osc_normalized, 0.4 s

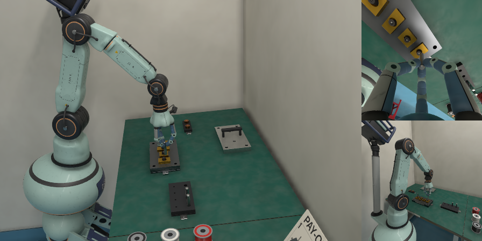R 329 -46 117, 0 0 -100, 39 -92 0, 6, tips 0 -11 146, 10 6 146, -9 5 146. Base. Camera 369 -1341 817, 2 91 -42, 100 -6 -7

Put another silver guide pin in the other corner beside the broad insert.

[-0.173, 0.527, 0.010, -0.007, 0.012, 0.001, 0.89, 0.000, 0.000, 0.000, 0.000, 0.000, 0.000, 0.000, 0.000, 0.000, 0.000, 0.000, 0.000]
